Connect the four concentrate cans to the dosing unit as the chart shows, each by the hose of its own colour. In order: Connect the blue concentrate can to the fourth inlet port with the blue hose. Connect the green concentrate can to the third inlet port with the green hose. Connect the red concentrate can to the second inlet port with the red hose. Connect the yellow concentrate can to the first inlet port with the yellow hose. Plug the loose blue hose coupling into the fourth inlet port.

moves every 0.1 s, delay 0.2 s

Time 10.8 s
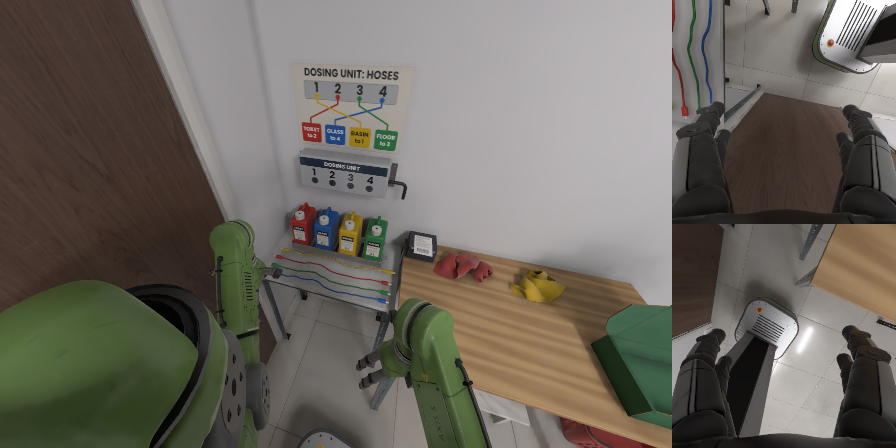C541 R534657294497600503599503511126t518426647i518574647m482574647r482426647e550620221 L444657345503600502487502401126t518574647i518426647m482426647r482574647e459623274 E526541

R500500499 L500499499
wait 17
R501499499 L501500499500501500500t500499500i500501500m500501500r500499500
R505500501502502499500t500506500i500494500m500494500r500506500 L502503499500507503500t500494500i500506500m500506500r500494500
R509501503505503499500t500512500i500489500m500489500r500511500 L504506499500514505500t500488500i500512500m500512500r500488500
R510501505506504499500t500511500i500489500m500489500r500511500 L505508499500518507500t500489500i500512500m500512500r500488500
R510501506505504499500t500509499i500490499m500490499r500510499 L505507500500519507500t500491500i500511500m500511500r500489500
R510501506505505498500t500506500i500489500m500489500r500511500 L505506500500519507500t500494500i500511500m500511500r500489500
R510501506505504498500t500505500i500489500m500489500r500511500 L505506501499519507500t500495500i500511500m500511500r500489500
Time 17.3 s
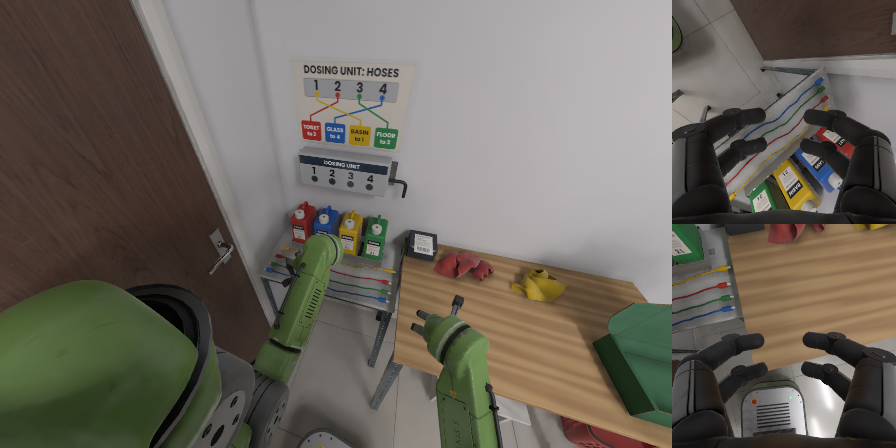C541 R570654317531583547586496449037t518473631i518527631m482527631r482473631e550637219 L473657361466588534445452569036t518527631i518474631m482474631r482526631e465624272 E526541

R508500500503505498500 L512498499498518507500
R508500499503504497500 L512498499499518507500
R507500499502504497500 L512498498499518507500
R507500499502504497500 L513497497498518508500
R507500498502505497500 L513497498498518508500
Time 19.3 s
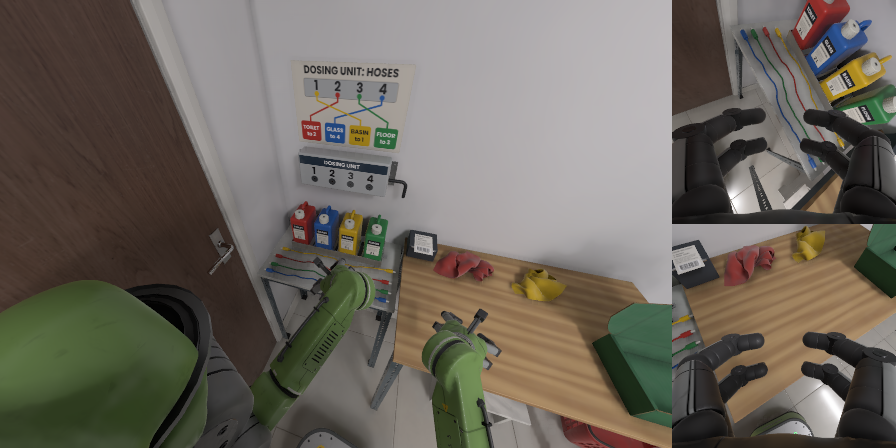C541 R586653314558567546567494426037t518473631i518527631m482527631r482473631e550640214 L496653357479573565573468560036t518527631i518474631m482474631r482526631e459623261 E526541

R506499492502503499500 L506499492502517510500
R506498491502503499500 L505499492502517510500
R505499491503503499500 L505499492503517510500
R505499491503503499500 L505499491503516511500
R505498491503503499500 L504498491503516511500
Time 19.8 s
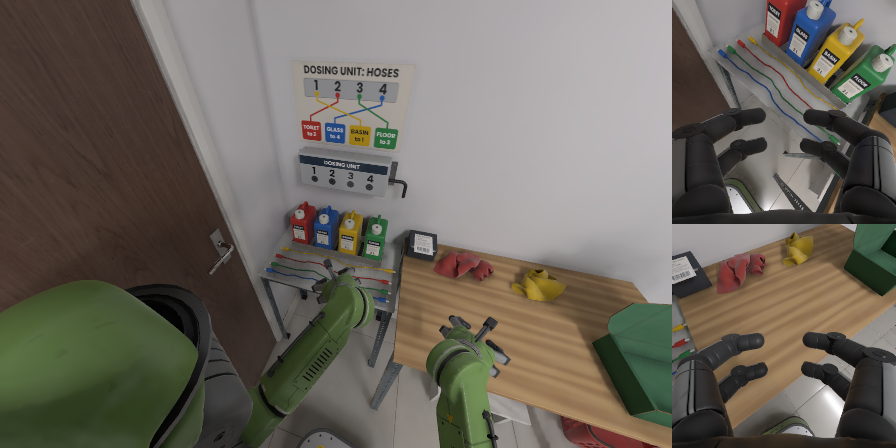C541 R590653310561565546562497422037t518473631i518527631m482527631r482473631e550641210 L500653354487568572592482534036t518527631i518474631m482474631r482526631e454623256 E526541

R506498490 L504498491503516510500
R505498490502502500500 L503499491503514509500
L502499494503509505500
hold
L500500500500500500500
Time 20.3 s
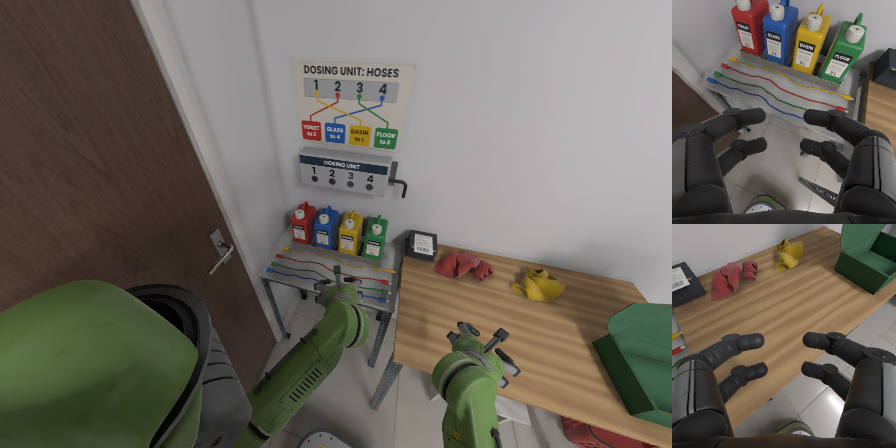C541 R593652305563562546559500419037t518473631i518527631m482527631r482473631e549641205 L502652350496563578600499506036t518527631i518474631m482474631r482526631e447624251 E526541

hold
R500500500
Lm500508504r500492504
hold
Lm500508504r500492504
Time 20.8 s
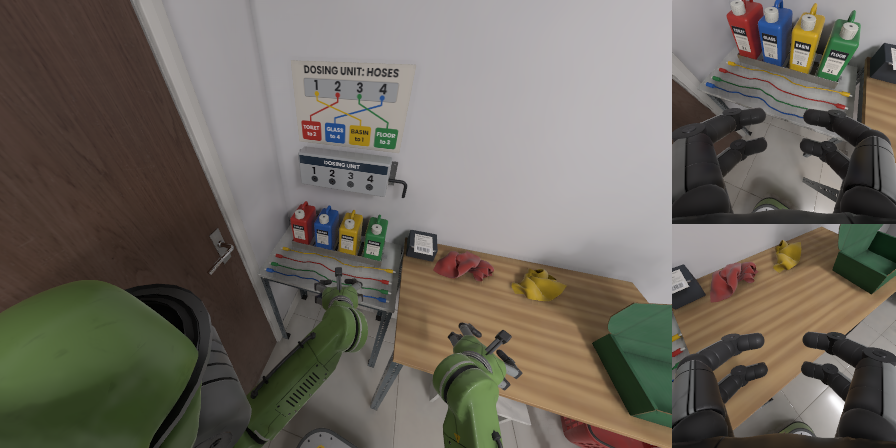C541 R593652305564562546559500419037t518473631i518527631m482527631r482473631e549641204 L503652349497562578600500503036t518527631i518474631m482474631r482526631e446624251 E526541

Lm500508503r500492503
Lm500507503r500493503
Lm500504503r500496503
Lm500500504r500500504
Lm500497504r500503504
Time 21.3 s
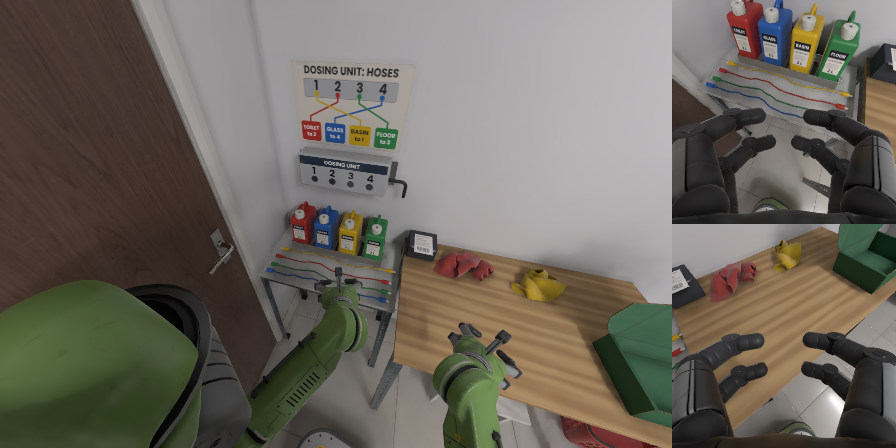C541 R593652305564562546559500419037t518473631i518527631m482527631r482473631e549641205 L503652349497562578600500504036t518526631i518474631m482485637r482515637e447624251 E526541

Lm500496504r500504504
Lm500496504r500504504
Lm500496504r500504504
Lm500495504r500505504
hold
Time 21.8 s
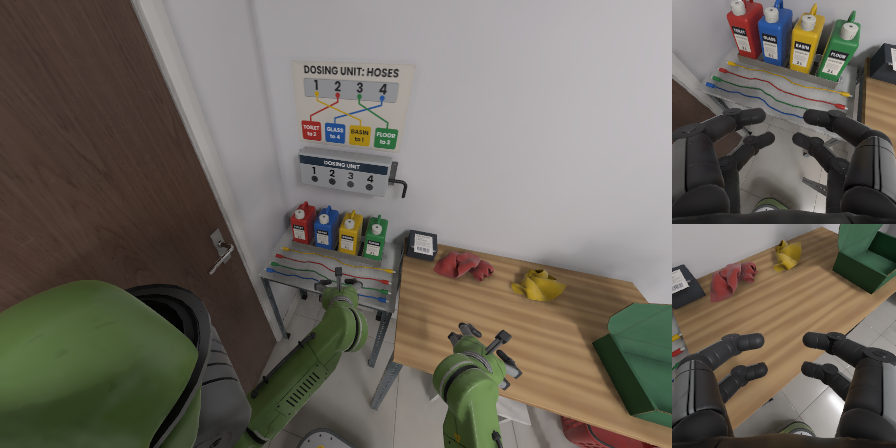C541 R593652305564562546559500419037t518473631i518527631m482527631r482473631e549641205 L503652349497562578600500504036t518526631i518474631m482481644r482519644e446624251 E526541

Rm500492504r500508504
hold
Rm500492504r500508504
Rm500492503r500508503
Rm500492503r500508503
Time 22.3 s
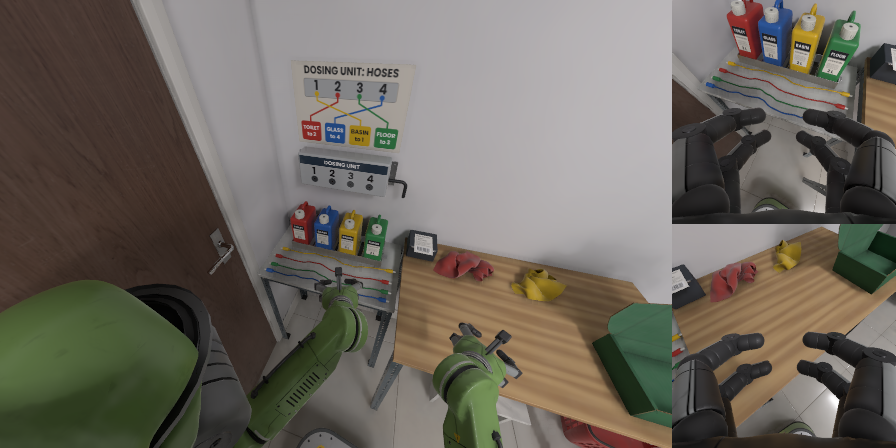C541 R593652305564562546559500419037t518473631i518527631m482521634r482479634e549641205 L503652349497562578600500504036t518526631i518474631m482477647r482523647e446624251 E526541

Rm500495503r500505503
Rm500499504r500501504
Rm500503504r500497504
Rm500504504r500496504
Rm500505504r500495504
Rm500505504r500495504
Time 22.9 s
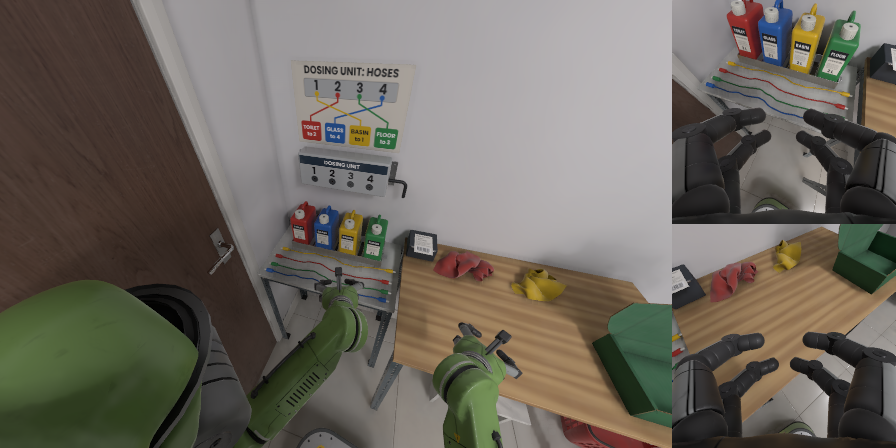C541 R593652305564562546559500419037t518473631i518527631m482515640r482485640e549641205 L503652349497562578600500504036t518526631i518474631m482477647r482523647e446624251 E526541

Rm500505504r500495504
hold
B501501501
B504508503
B509520508
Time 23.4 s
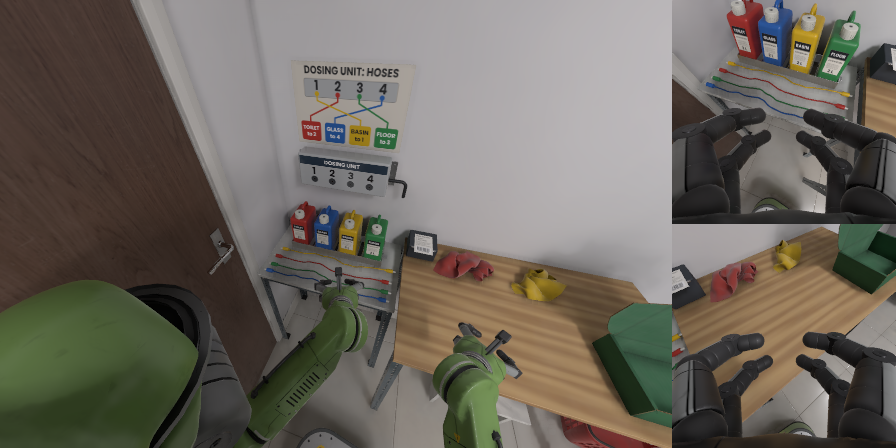C541 R593652305564562546559500419037t518473631i518527631m482522646r482478646e549641205 L503652349497562578600500504036t518526631i518474631m482477647r482523647e446624251 E526541

B515533513
B520544518
B523552522
B526558524
B527560525
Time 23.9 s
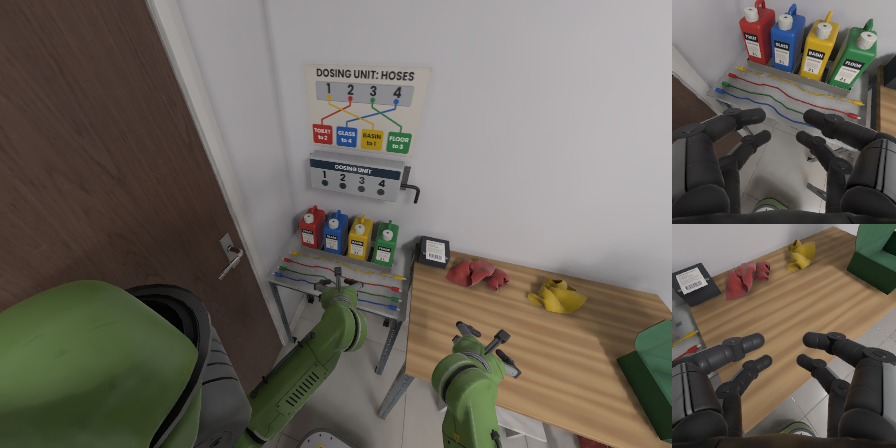C540 R592652306563562547559501419037t518473631i518527631m482523647r482477647e548641207 L501652351497561579600500504036t518526631i518474631m482477647r482523647e445625252 E526541

B526559525
B524555523
B522548520
B518539516
B512527512
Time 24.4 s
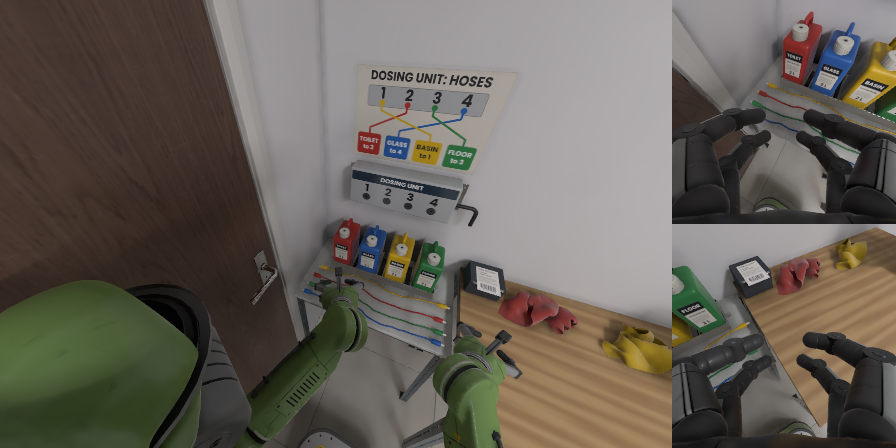C541 R593652305564562546559500419037t518473631i518527631m482523647r482477647e549641204 L503653349497562578600500503036t518526631i518474631m482477647r482523647e447624250 E526541

B507515506
B506505502
B515502500
B529504500
B543507500
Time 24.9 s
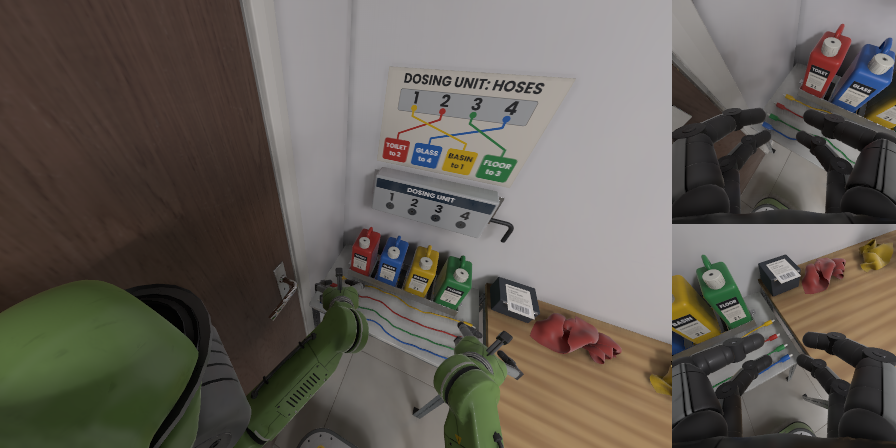C541 R594652304564562546559500419037t518473631i518527631m482523647r482477647e551641203 L504652349498562578600500503036t518526631i518474631m482477647r482523647e448624250 E526541

B550508500
B551508500
B545508500
B535506500
B520503500
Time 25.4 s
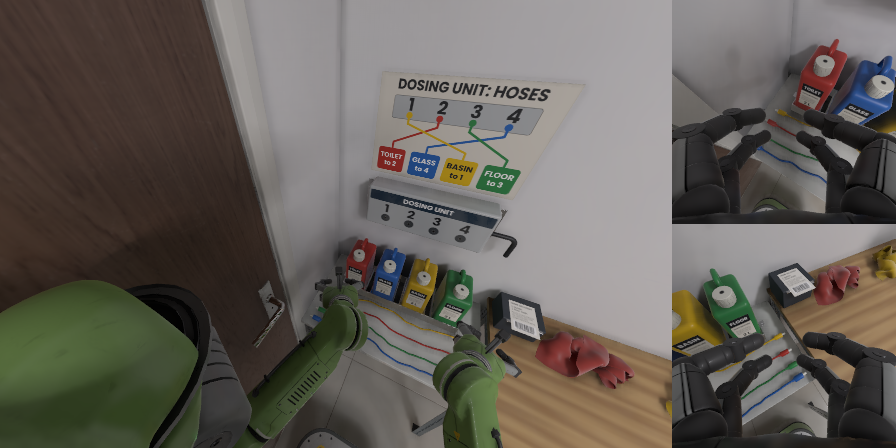C541 R593652305564562546559500419037t518473631i518527631m482523647r482477647e549641204 L503653349497562578600500504036t518526631i518474631m482477647r482523647e447625250 E526541

hold
hold
hold
hold
hold
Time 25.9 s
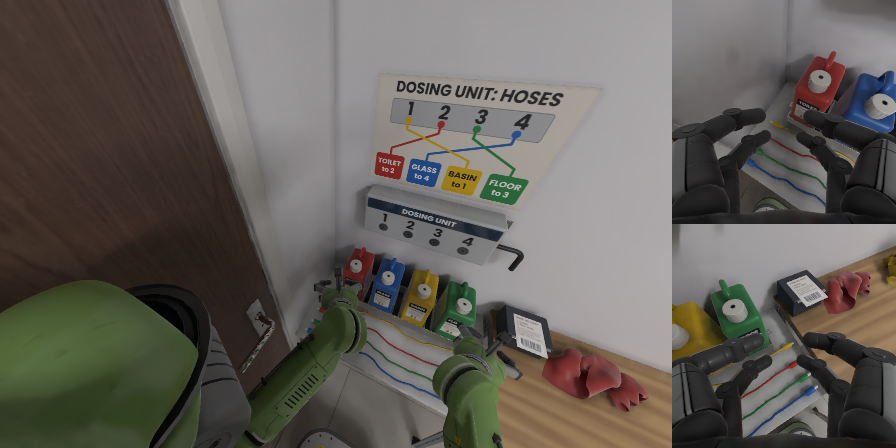C541 R592652304564562546559500419037t518473631i518527631m482523647r482477647e549640203 L502652349497562579600500503036t518526631i518474631m482477647r482523647e445624250 E526541

hold
hold
hold
hold
E498501
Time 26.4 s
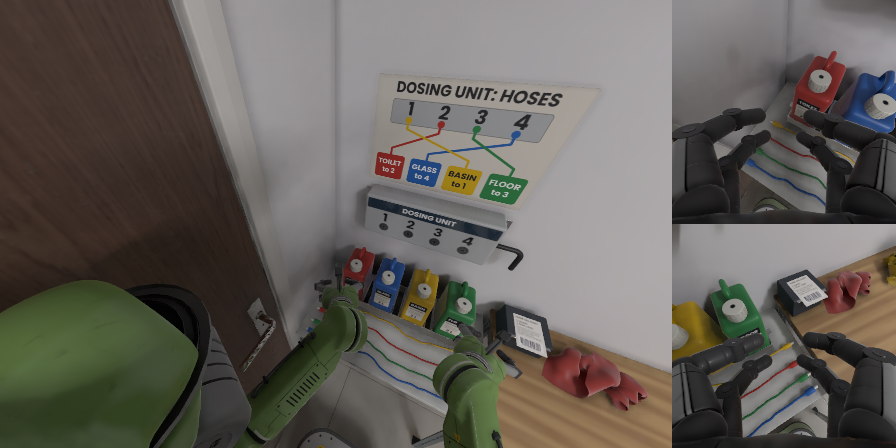C541 R593652305564562546559500419037t518473631i518527631m482523647r482477647e549641204 L502653349497562578600500504036t518526631i518474631m482477647r482523647e446624250 E526541

E481508
E452520
E423532
E407539
E414536
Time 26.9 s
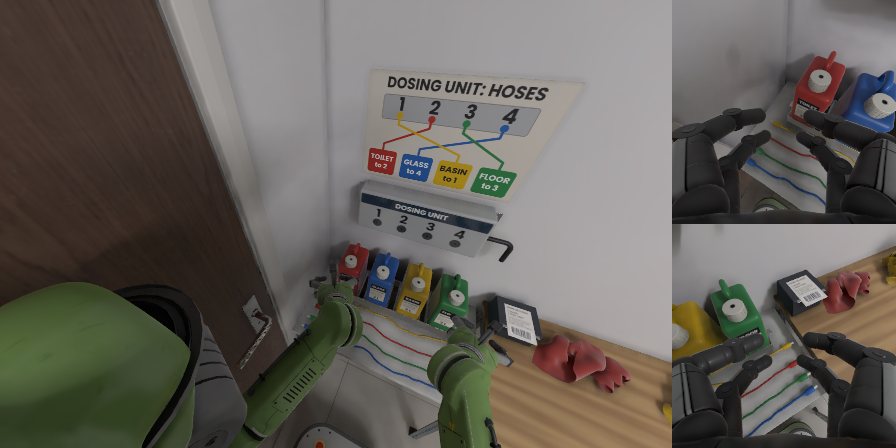C542 R588651311561562550563500423037t518473631i518527631m482523647r482477647e551640208 L495652350492562578600500510036t518526631i518474631m482477647r482523647e445624248 E522543

E441524
hold
hold
hold
hold
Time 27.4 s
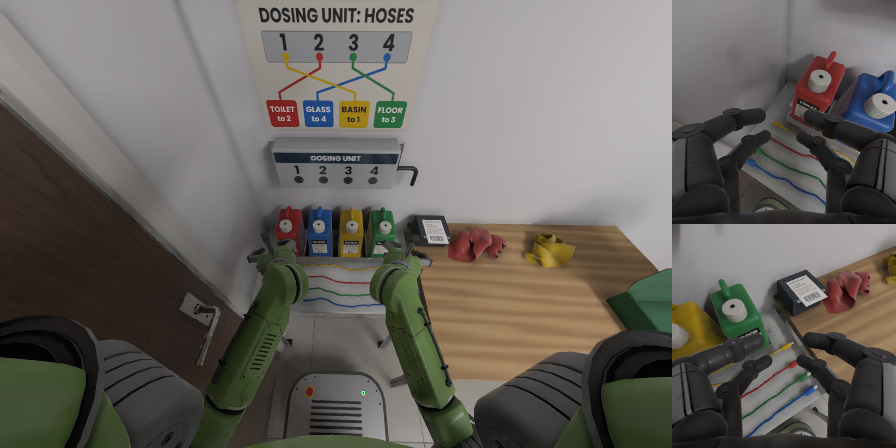C551 R552649339538562569587500452037t518473631i518527631m482523647r482477647e556637230 L452649341464562570589500546036t518526631i518474631m482477647r482523647e443621228 E501552

hold
hold
R502511499498505501500 L497510499498495499500e502506505
R504523499496510503500e498503506 L493521499497490497500e505513511
R506532499495514503500e498499505 L491529498496486497500e507519515
R507534498495516503500e498495505 L490531497495484497500e507520516
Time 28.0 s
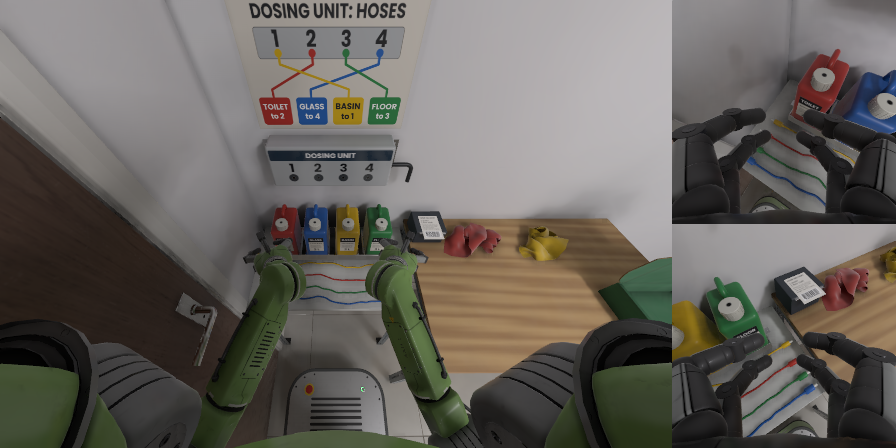C551 R551651340539563567586500449037t518473631i518527631m482523647r482477647e555637231 L450651340461563567586500551036t518526631i518474631m482477647r482523647e443621228 E500552

R507534496495518502500e497496506 L490533495495483497500e507518517
R507532495495518502500e497496508 L489531494496483497500e507513515
R507530494496518501500 L489529492497482498500
R508528493497519500500 L489527491497482499500
R507526491498518500500 L490525490498482500500
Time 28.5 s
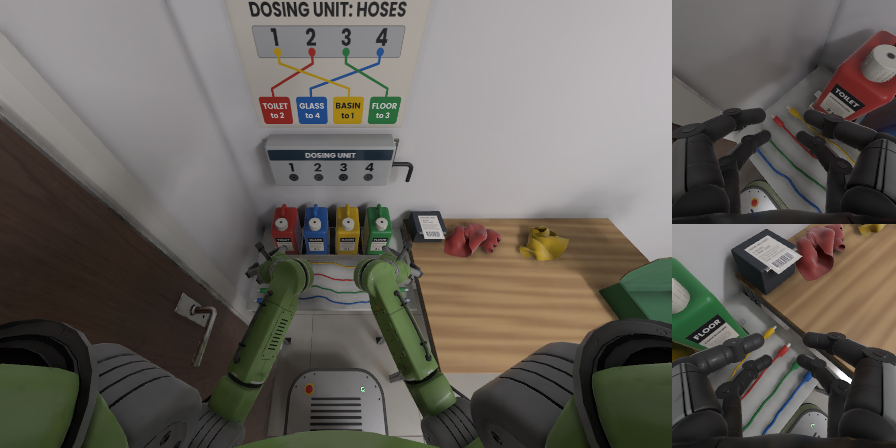C551 R556668337553570548568499427037t518473631i518527631m482523647r482477647e553635237 L444667338448570549569500573036t518526631i518474631m482477647r482523647e447630235 E500552

R507523491499518499500 L490523490498482500500
R507521490499518498500 L490522489499482501500
R507519489500518497500 L490521488500482501500
R506518488501518497500 L490518487500482502500
R506516488501518496500 L490517487500482502500
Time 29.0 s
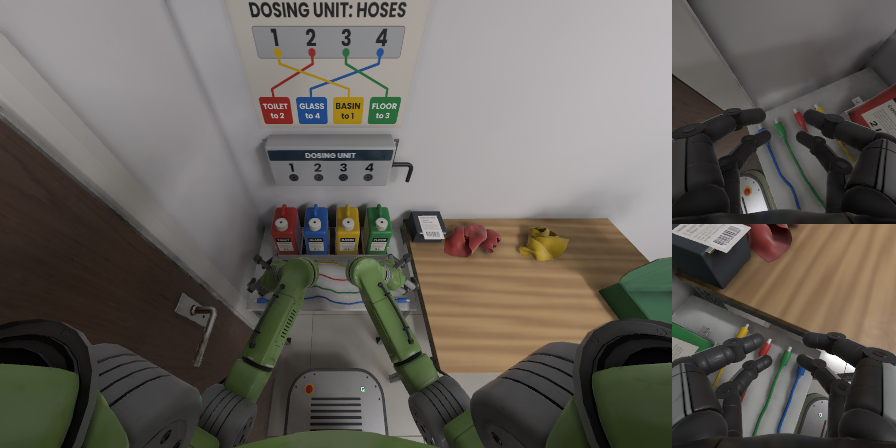C551 R560681333567570526541496409037t518473631i518527631m482523647r482477647e549637245 L438680332435571528542502591036t518526631i518474631m482477647r482523647e450633242 E500552

R506515488502517496500 L491516487501483503500
R505516489503517495500 L492518486502483504500
R505517488504516494500 L493519486502483505500
R504516489503514494500 L493519487502485504500
R503511492502509497500 L496512492502491503500
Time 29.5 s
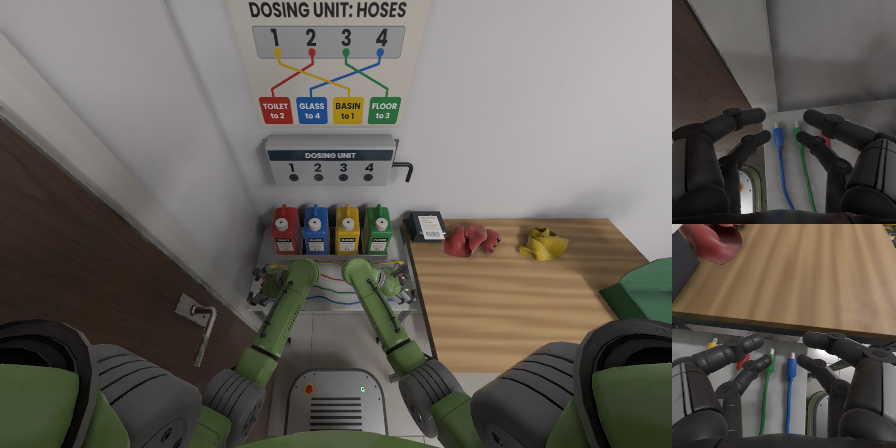C551 R563690326577563506510498401037t518473631i518527631m482523647r482477647e546638252 L433689325426567508512501599036t518526631i518474631m482477647r482523647e452635248 E500552

R501504497501504499500
L500499498500499500500
hold
L500499499
R499500499 L500501500
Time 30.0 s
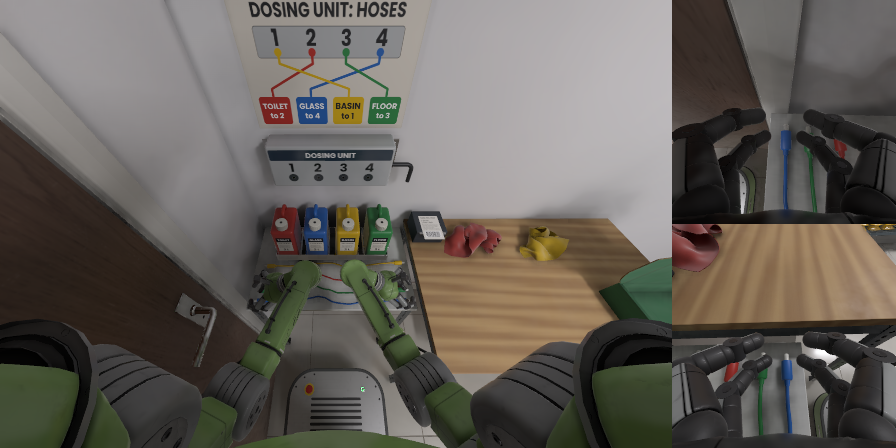C551 R564693324580560499499500400037t518473631i518527631m482523647r482477647e545639255 L431693322423564500500500600036t518526631i518474631m482477647r482523647e453636251 E500552

R495507497 L501510499
R491515494 L501518498
R492521494 L501522496500498499500
R496521495500501500500 L500520495500496499500
R499517494500504501500 L500515493500494500500
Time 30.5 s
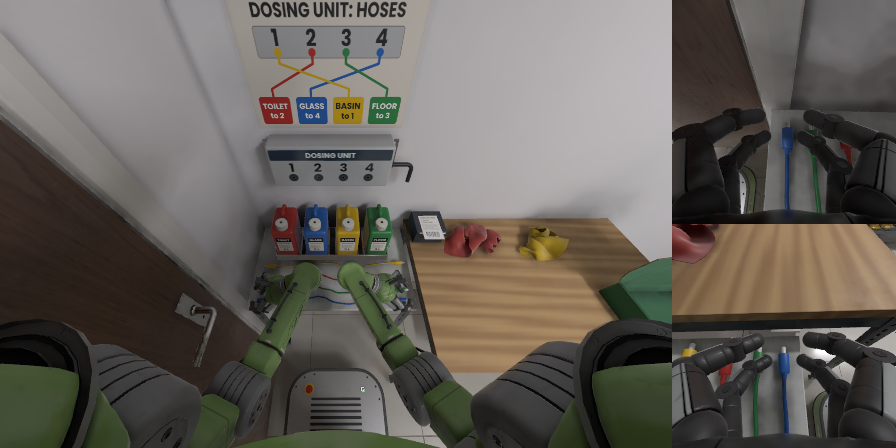C551 R562697322580560499499500400037t518473631i518527631m482523647r482477647e544640256 L432698322423564500500500600036t518526631i518474631m482477647r482523647e454637252 E500552

R500512492500505501500 L500510492500494500500
R500509494 L501508493500496500500
R500508496500502500500 L500508495500498500500r500499500
R500505498 L500505498
hold
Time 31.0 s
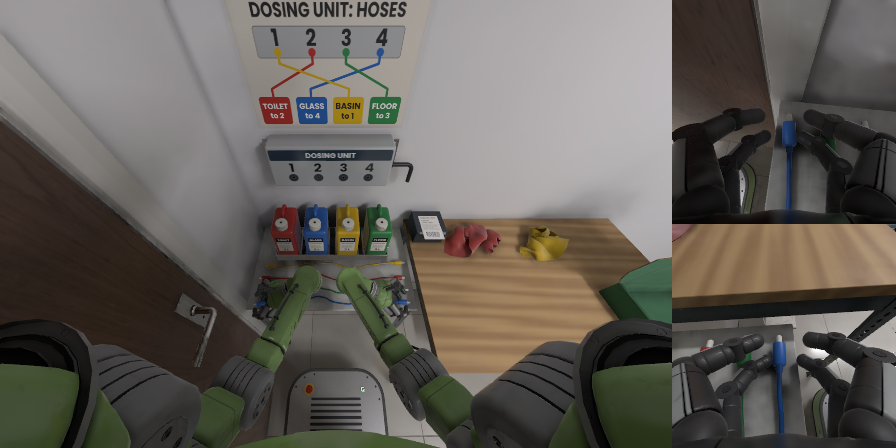C551 R561705320580560495494500400037t518473631i518527631m482523647r482477647e543642257 L432705318423564493491500600036t518526631i518474631m482477647r482523647e454639254 E500552

Lr500501500
Rr500499500
R501501499
R501500499 L502499499r500502501
R501498499r500499501 L503498499
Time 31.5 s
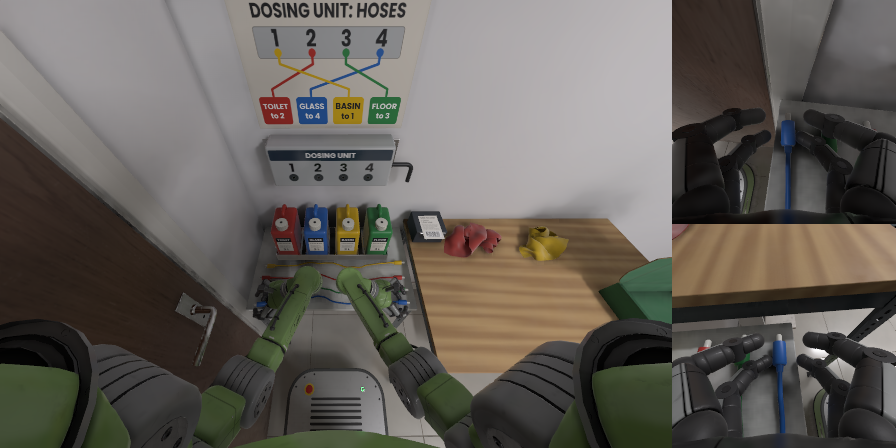C551 R561706320580560495493500400037t518473631i518527631m482523647r482477646e543642258 L432706319423564493491500600036t518526631i518474631m482477647r482522646e455639255 E500552

Lr500502501
R501498499r500500501 L501498499
Rr500501500 L500498499r500499500
hold
hold
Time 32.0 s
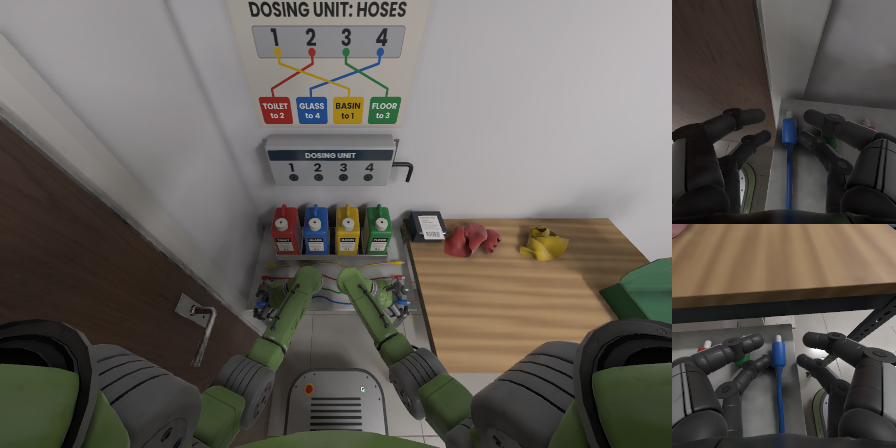C551 R561705319580560494493500400037t518473631i518527631m482523647r482476647e543642257 L432705318424564493491500600036t518526631i518474631m482477647r482524647e455639255 E500552

hold
Lm500510500r500489500
Lm500519494r500481494
Lm500519493r500481493
Lm500518492r500481492
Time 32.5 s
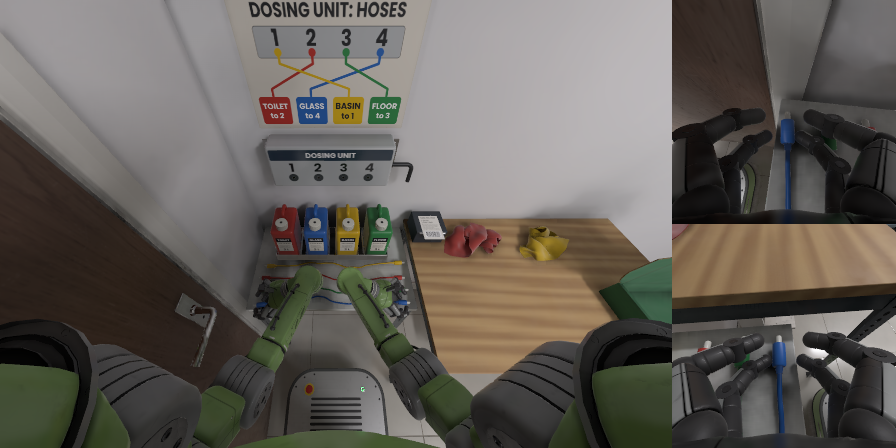C551 R561705319580560494493500400037t518473631i518527631m482523647r482477647e543642257 L432705319424564493491500600036t518526631i518474631m482481647r482519647e455639255 E500552

Lm500518492r500482492
Lr500482492
hold
Lm500518492
hold
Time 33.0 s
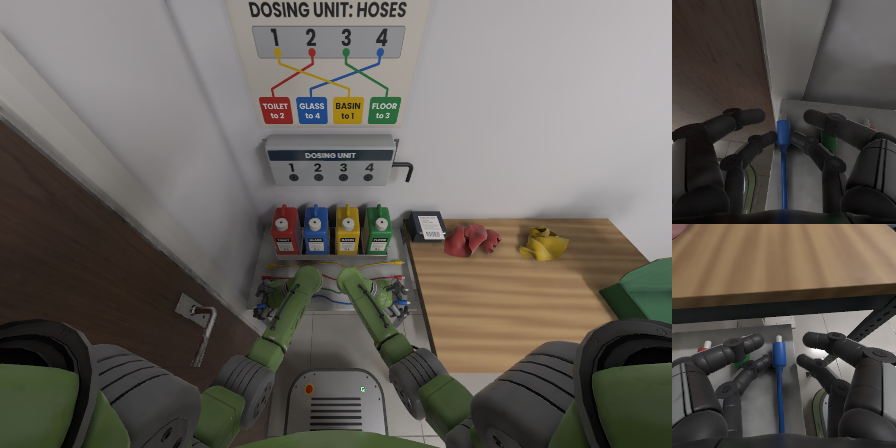C551 R561705319580560494493500400037t518473631i518527631m482523647r482477647e543642258 L432705319424564493491500600036t518527631i518474631m482486645r482514645e455639255 E500552

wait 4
L500499499
hold
hold
hold
Rm500486498r500513499
Rm500481493r500519493
Rm500481493r500519493
Rm500482492r500518492
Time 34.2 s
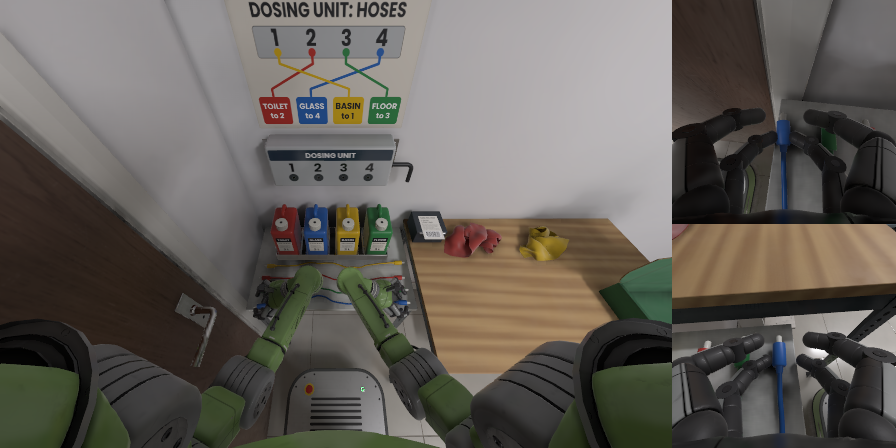C551 R561705319580560494493500400037t518473631i518527631m482520647r482479647e543642258 L432705318424564493491500600037t518527631i518474631m482486645r482514645e455639255 E500552

Rm500482492r500518492
hold
hold
hold
hold
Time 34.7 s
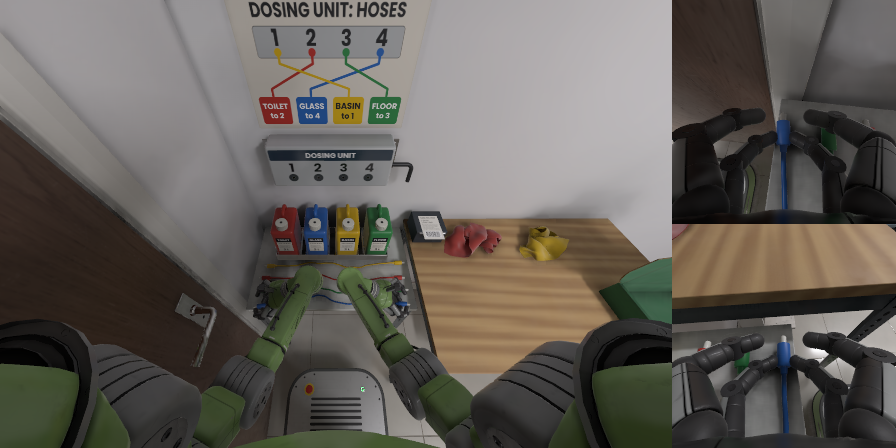C551 R561705319580560494493500400037t518473631i518527631m482513645r482485645e543642258 L432705318424564493491500600037t518527631i518474631m482486645r482514645e455639255 E500552

hold
R500505499 L501505499
R500510499 L501510499
R500509499 L500509499
R500506499499499501500 L500505498500499499500
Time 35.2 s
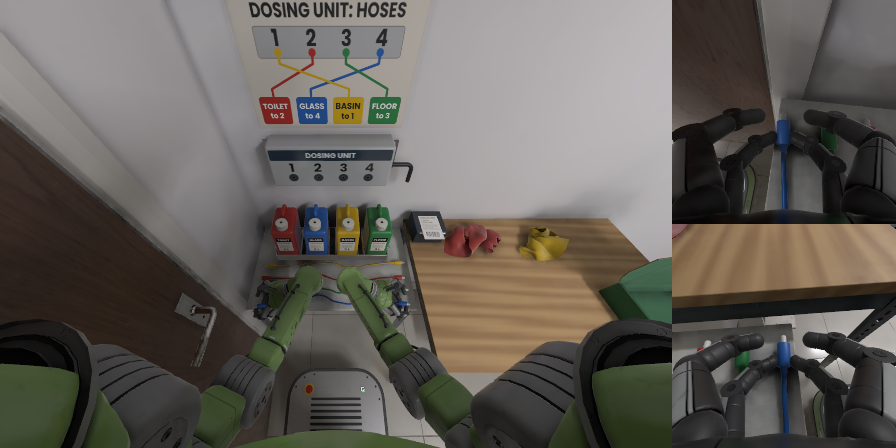C551 R561706320580560495493500400037t518473631i518527631m482513644r482485645e543642258 L432706319423564493491500600037t518527631i518474631m482486645r482514645e455639255 E500552

R500492502498496503500 L503491501502498495500
R500478507498493505500 L506477506504497491500
R500473512499489507500 L510472510507496488500
R500478512499486508500 L512478509509495486500
R499484512500484508500 L513484510511495485500
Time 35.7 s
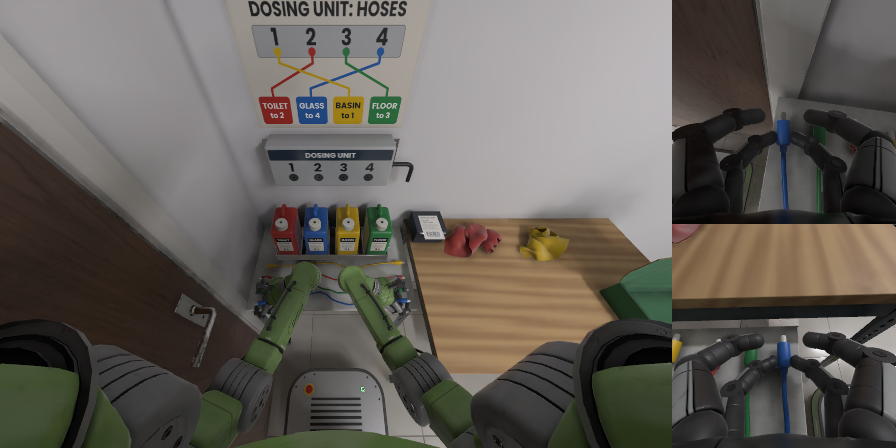C551 R561701322577564500501499400037t518473631i518527631m482514644r482485645e544641255 L434700320429571494488496599037t518527631i518474631m482486645r482514645e454638253 E500552

R498486514501484508500 L514486512511495484500
R496487516502483508500 L515486514511495484500
R495487518504483508500 L515485514511495484500
R492485518505483508500 L515483515512495484500
R491482518506483507500 L516481514512496484500
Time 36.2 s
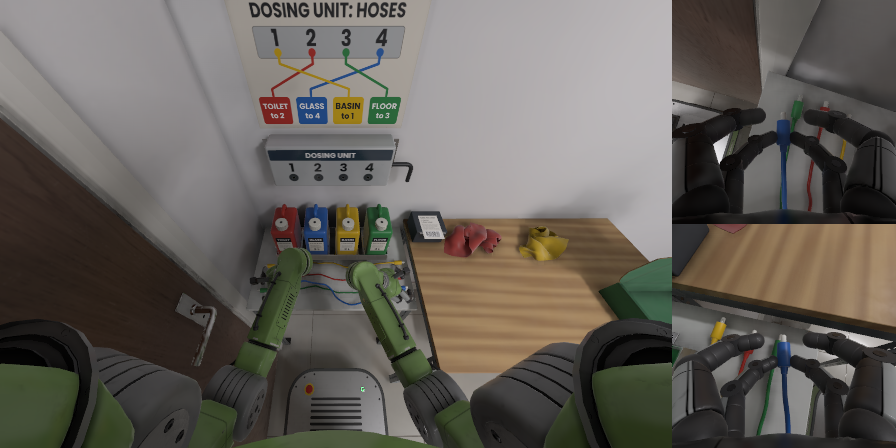C551 R560693331564574520529502404037t518473631i518527631m482514644r482485645e548640248 L442693327451587504477483596036t518526631i518474631m482486645r482514645e453637251 E500552

R489477518507483506500 L516478514512496484500
R488474518508483506500 L516476514512495485500
R487470519508483505500 L517474515513495485500
R487467519507484504500 L517474514513494486500
R487463520506484502500 L517473514513492486500
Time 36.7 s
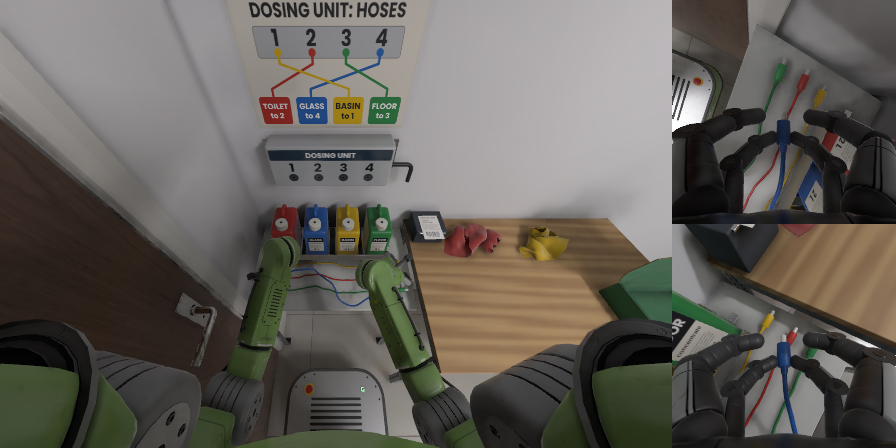C551 R554683341545577545555516418037t518473631i518527631m482514644r482486645e551640241 L451683336476595520462472588036t518526631i518474631m482486645r482514645e452637249 E500552

R488460521505485500500 L518472514512491487500
R488459521502486497500 L518474513511488488500
R488460520498487496500 L518478513510486489500
R487461520497487496500 L517481514508485489500
R487461520498487497500 L517481515508485489500
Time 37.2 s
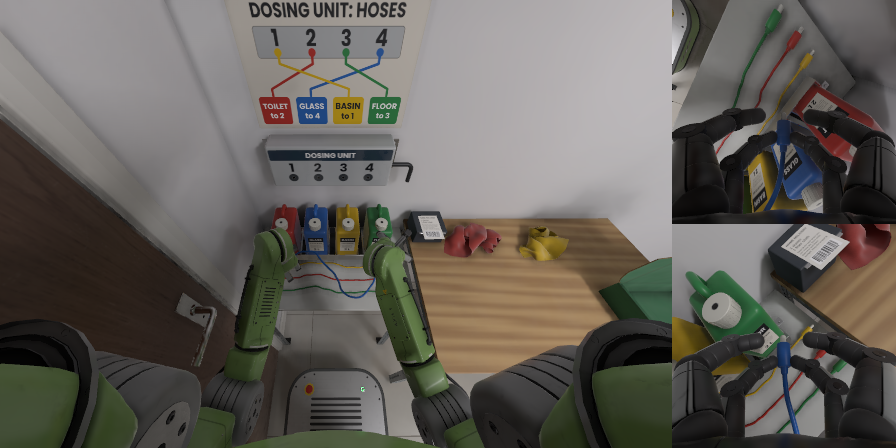C551 R547663353531573561574521437037t518473631i518527631m482514644r482486645e550638242 L461669343492592538441465573036t518526631i518474631m482486645r482514645e452637248 E500552

R486462520501486497500 L517479517508486489500
R487463518503485497500 L518479518508487488500
R487463517505484497500 L518478519508487487500
R487462517506484497500 L517477520508487486500
R487463517507483497500 L517476522507488486500
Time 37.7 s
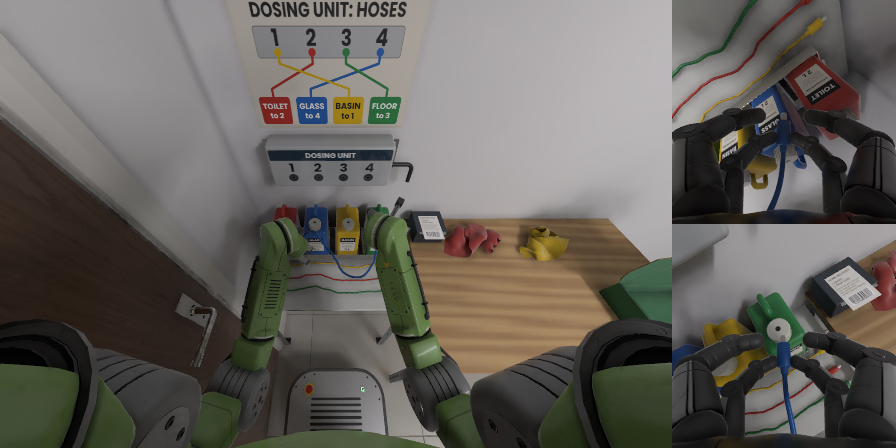C551 R540644363520572567589516457037t518473631i518527631m482514644r482486645e547633253 L470659352500587549419471551036t518526631i518474631m482486645r482514645e453638253 E500552

R487463518508483497500 L517476523507488486500
R488464518507484497500 L517477524507488486500
R488465517506485497500 L517479524507488487500
R489469514505487497500 L515482521505489489500
R492476511503489498500 L512486517504492491500
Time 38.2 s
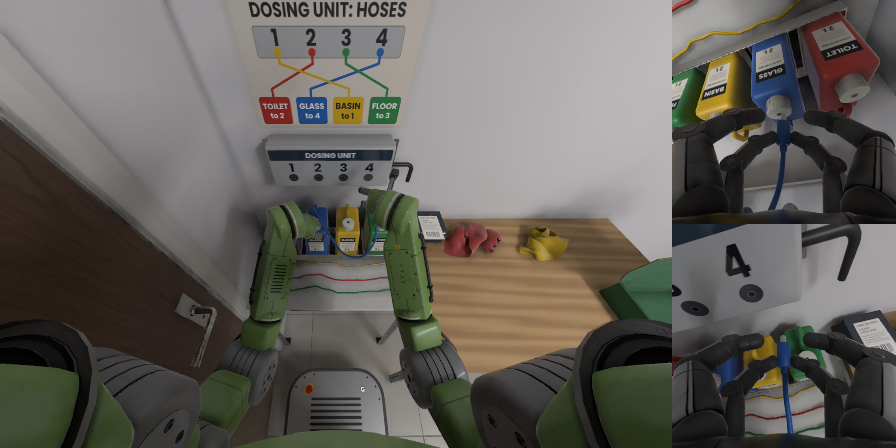C551 R533625373503563578598513486037t518473631i518527631m482514644r482486645e546629261 L479647365508580560405488528036t518526631i518474631m482486645r482514645e456637263 E500552

R495486505502493499500 L506492509502495495500
L502497502501498498500
L500498499
hold
R500499499
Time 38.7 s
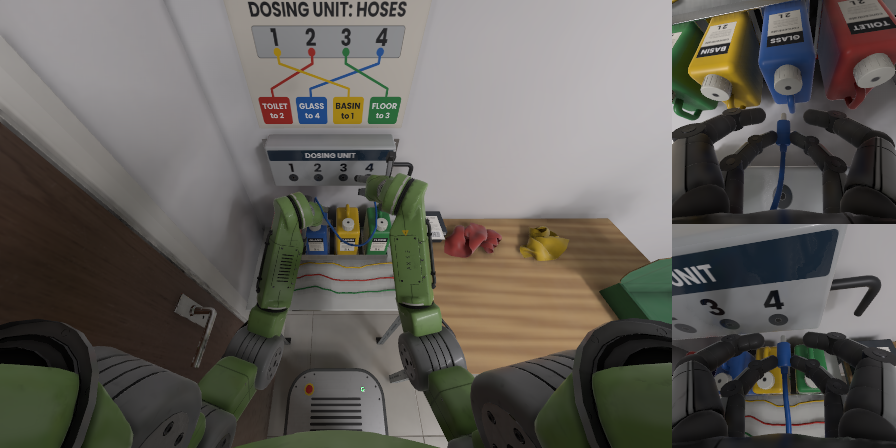C551 R530617377494560580599511499037t518473631i518527631m482514644r482486645e545626266 L483643371509576564402497517036t518526631i518474631m482486645r482514645e458636268 E500552

hold
hold
hold
hold
hold
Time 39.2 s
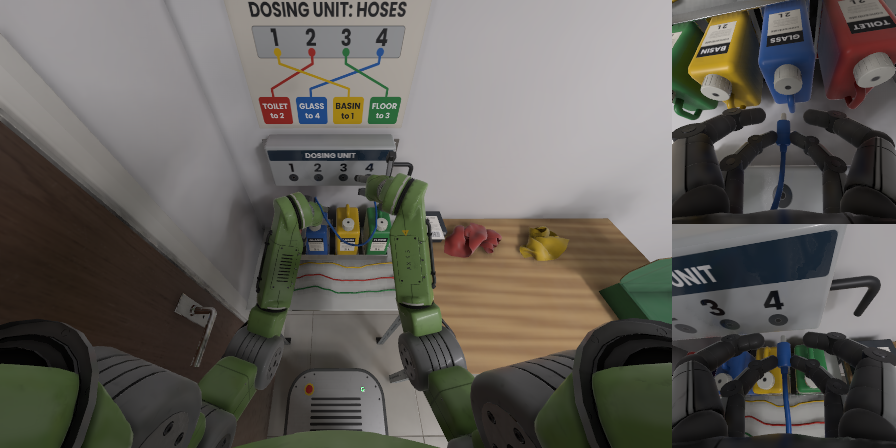C551 R530617377494560580599511499037t518473631i518527631m482514644r482486645e545626266 L483643371509576564402497517036t518526631i518474631m482486645r482514645e458636268 E500552

hold
hold
R498500503499501501500 L498506499498500500500
R495500507 L496513499496499500500
R494501509499501501500 L495516499496499500500
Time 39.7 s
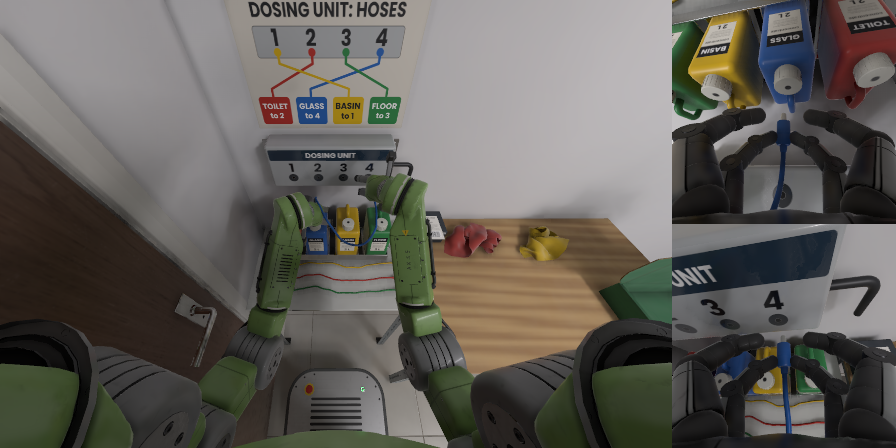C551 R530617377494560580599511499037t518473631i518527631m482514644r482486645e545626266 L483643371509576564402497518036t518526631i518474631m482486645r482514645e458636268 E500552

R496500508500501501500 L496514499497499500500
R498500507 L498511498
R499499506 L499508498499500500500
L500504498
R500499500
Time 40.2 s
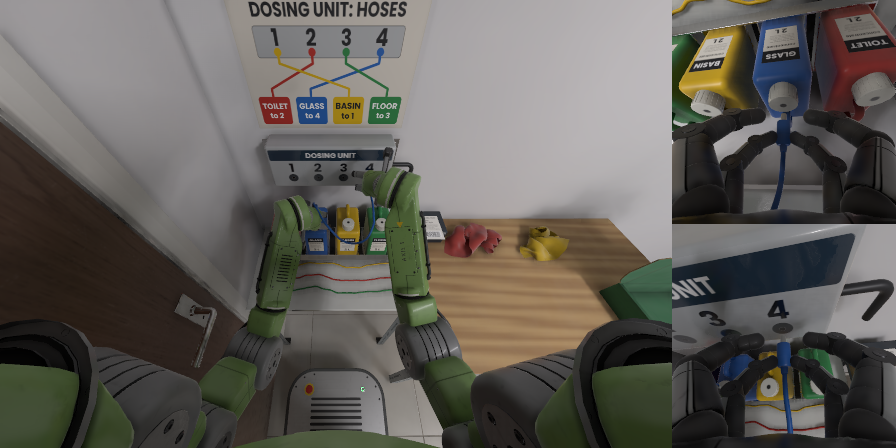C551 R528618382494560579599513497037t518473631i518527631m482514644r482486645e544625270 L482650371509579560401498516036t518526631i518474631m482486645r482514645e458637268 E500552

hold
hold
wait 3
R500499498
hold
hold
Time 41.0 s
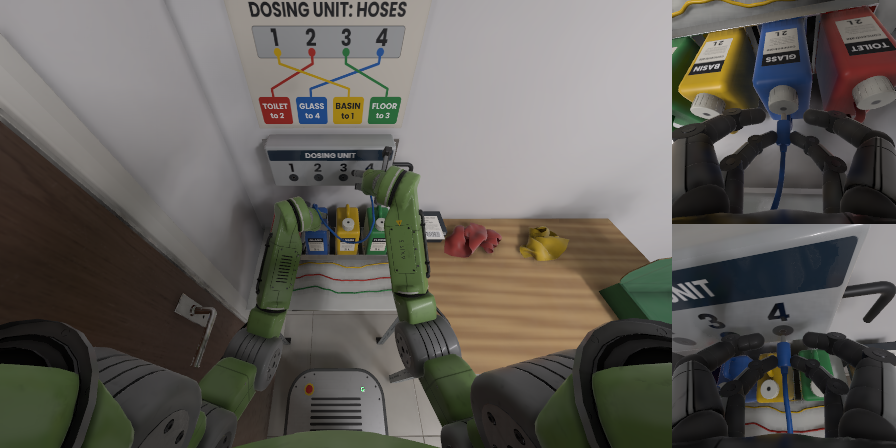C551 R528618382494560580599513497037t518473631i518527631m482514644r482486645e544625271 L481651371509580560401498517036t518526631i518474631m482486645r482514645e457638268 E500552

hold
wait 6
R500499501 L500501498500499499500
R499498503 L500502498499499499500
R500499504 L500503499
R500499503 L499503500
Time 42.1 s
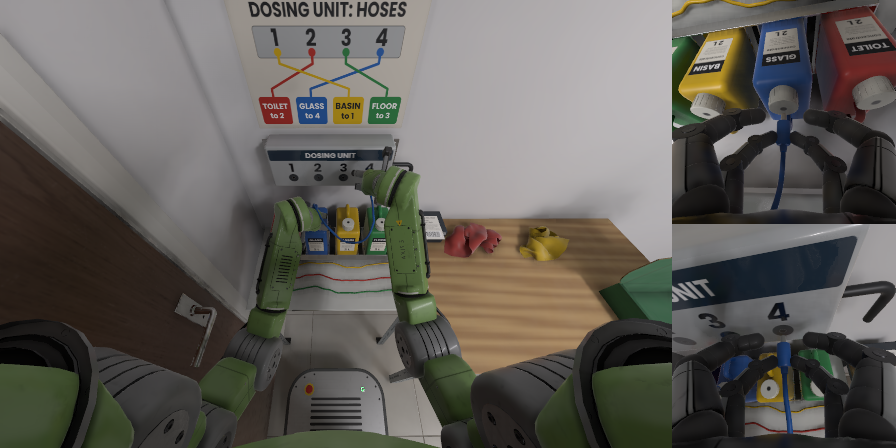C551 R528618382494560580599513497037t518473631i518527631m482514644r482486645e544625271 L481651371509580560401499516036t518526631i518474631m482486645r482514645e457638268 E500552

R500500503 L499504499
R500499504 L500504498
R500499504 L500504498
R500498504 L500505499
R500499503
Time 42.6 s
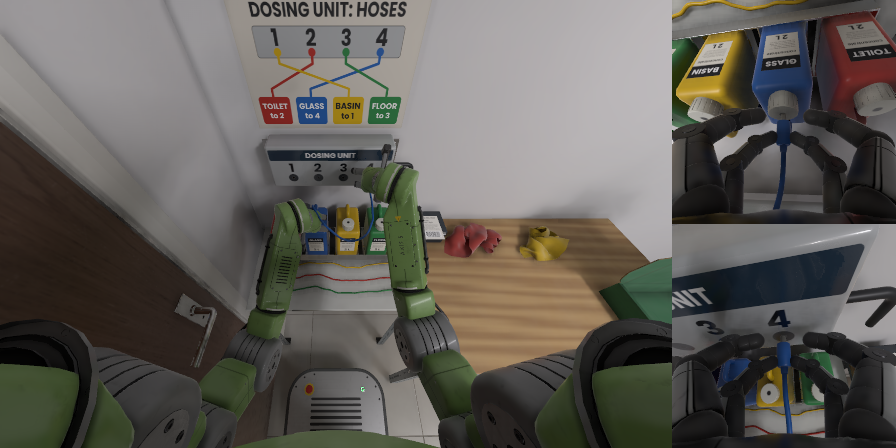C551 R528618385494560579599513497037t518473631i518527631m482514644r482486645e544624273 L481653371509580559401499516036t518526631i518474631m482486645r482514645e457638267 E500552

R500500503 L500504500
hold
L500503500
hold
hold
